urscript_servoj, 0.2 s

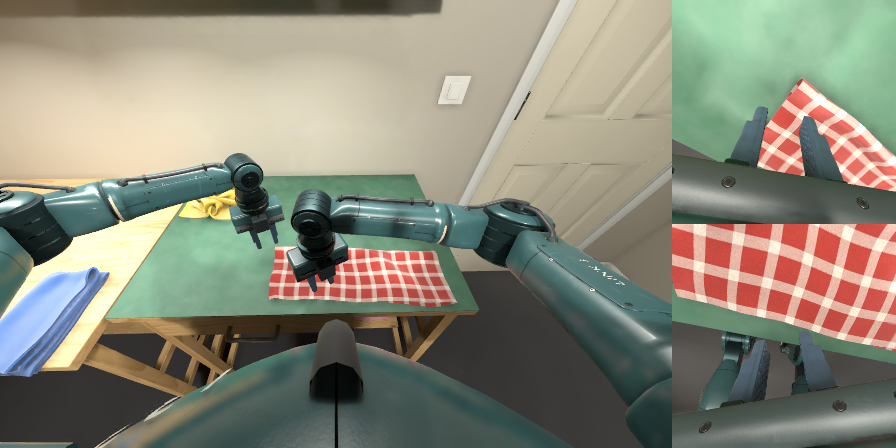R joints 71 10 -86 97 71 -94 59, 380 33 865, 0 -2 -100, 46 -89 2, 30. L joints 79 38 -91 88 82 -82 -104, 503 183 862, -1 -1 -100, 42 -91 1, 33. Torso joints 389. Base. Head 0 45. Camera 111 0 1320, 71 0 -71, 0 -100 0
servoj([1.2398, 0.1664, -1.5056, 1.6959, 1.2438, -1.6427, 1.0290]) # right
rq_move(185) # right
servoj([1.3772, 0.6612, -1.5855, 1.5397, 1.4320, -1.4292, -1.8189]) # left
rq_move(179) # left
set_torso([0.389])
set_base([0.000, 0.000, 0.0000])
set_head([0.0011, 0.7868])

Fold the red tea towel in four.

servoj([1.2217, 0.0476, -1.5029, 1.5645, 1.2114, -1.6408, 1.1456]) # right
servoj([1.3659, 0.6416, -1.5853, 1.4908, 1.4281, -1.4069, -1.9693]) # left
set_head([0.0022, 0.7861])
